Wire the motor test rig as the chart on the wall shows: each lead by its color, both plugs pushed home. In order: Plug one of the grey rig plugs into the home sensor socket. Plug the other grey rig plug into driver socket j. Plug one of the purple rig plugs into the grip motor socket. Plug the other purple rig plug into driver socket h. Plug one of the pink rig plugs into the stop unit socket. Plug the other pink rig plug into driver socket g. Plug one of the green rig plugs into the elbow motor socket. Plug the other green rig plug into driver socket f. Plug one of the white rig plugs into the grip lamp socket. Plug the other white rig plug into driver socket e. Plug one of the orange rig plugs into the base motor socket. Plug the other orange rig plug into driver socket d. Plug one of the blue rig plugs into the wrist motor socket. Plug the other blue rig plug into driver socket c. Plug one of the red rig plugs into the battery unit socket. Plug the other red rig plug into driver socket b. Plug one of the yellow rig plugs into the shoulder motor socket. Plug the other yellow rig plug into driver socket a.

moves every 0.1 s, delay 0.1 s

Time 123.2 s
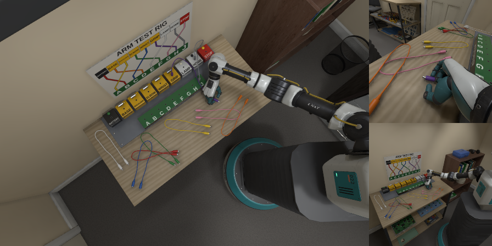C579 R544775336537588470436500423011t518528606i518566607m506544574r490540566l479539559e602713328

Ri500496500
Ri500495500
Rt499502500
Rt499498500i501496501
Rt499499500i500499500
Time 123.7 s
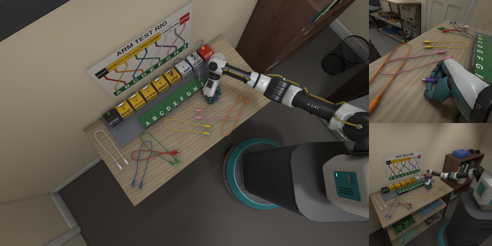C579 R544775336536588470436500423004t519533606i518560607m506544574r490540566l479539560e602712328

Rt499504498i501495498m500500498r500500498l500501498
Rt499509496i501492496m500500497r500500497l501500497
Rt500511496i502491496m500500497r500500497l501501497
R503498498i501492497m500500497r500500497l501501497
R502491498i501492497m500500497r500500497
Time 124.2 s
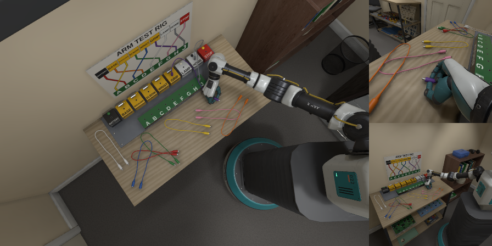C579 R544775336537588470436500423002t519534605i519557606m507544571r490540563l479539557e602713328

R502483499t500510496m500500497r500500497l500500498
R502474499t500509496m500500497r500500497l500500498
R502473499t499506498i501495499m500500497l500500498
R502475499t499505498i501496499m500500497r500501497l500501498
R502483498m500500497l500501498
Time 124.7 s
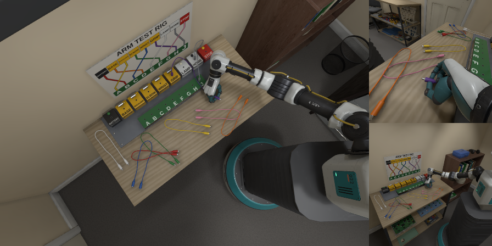C579 R544766336537588470436500423002t518534606i519558607m507544566r490540559l479540553e608713332

hold
R501497499m500501498r500501499l500501499
R501498499l500501499
hold
R501495499r499501499
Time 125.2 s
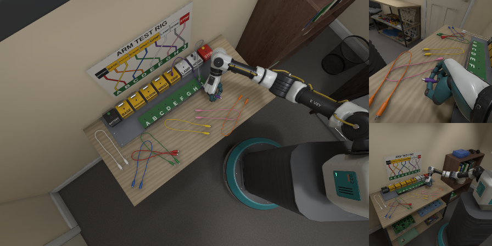C579 R544764336537588470436500423002t518534606i519558608m507545563r490541557l478542551e609713333

R498481501
R494465503502501502500
R487451508510505506500
R482446512517510511500
R478449513521513514500
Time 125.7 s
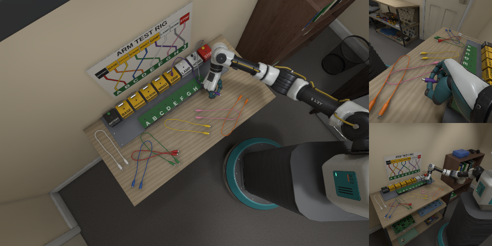C579 R540749339531592476433504426002t518534606i519558608m507545563r490542556l478542551e613708339

R477458513523514515500t500506497i500494497r500501500
R475466514524514515500t501507496i501493496
R476472514524514515500t500506497i501494497
R477477513524514515500t500507497i501493497
R478482512524514515500t500508496
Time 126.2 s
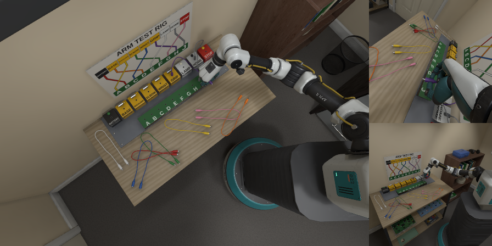C579 R526731348504599512415510448002t518534606i518557607m507545563r490543556l478542551e617707342

R479488511522513514500t501509495i502492496
R481492510522512514500t501511495i502491495
R483495509521512513500t501511494i502490494
R484499508521512512500
R485503507521511512500
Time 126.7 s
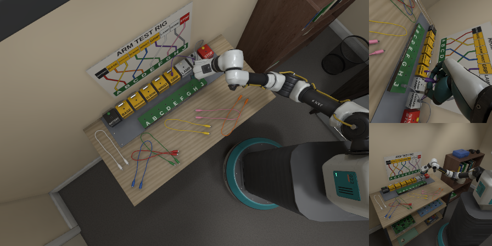C579 R515726356488587548404503472001t518535606i519557607m507545563r490543556l478542551e613719330

R487507506521511512500
R490511504520511511500
R491515503519511511500
R494521501518510510500
R496525499516509509500
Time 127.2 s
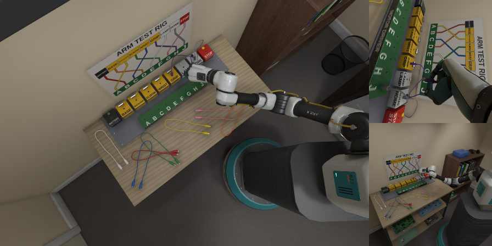C579 R509730360485563577401489490001t518535606i519557607m507545563r490543556l478542551e612731313

R500531496515508508500
R502535494513506507500
R505535492508504504500
R507532492504502502500t500508496i501493497
R506520494t500509496i501492497
